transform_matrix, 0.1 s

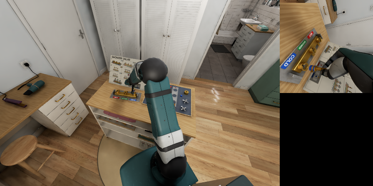R 680 -53 143, 30 -50 -81, 80 60 -7, 0, tips 15 37 124, 16 56 126, 7 44 68. Base. Head -21 46. Camera -10 144 774, 66 -25 -71, -37 -93 -1
matrix: -0.523 0.799 0.296 0.680 0.629 0.596 -0.498 -0.053 -0.575 -0.074 -0.815 0.143; gripper: 0.000; thumb: 0.015 0.037 0.124; index: 0.016 0.056 0.126; middle: 0.007 0.044 0.068
base: 0.000 0.000 0.000
head: -0.374 0.805

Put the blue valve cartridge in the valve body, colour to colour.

matrix: -0.523 0.799 0.296 0.680 0.629 0.597 -0.498 -0.053 -0.575 -0.074 -0.815 0.143; thumb: 0.015 0.041 0.124; index: 0.016 0.051 0.125; middle: 0.007 0.043 0.069
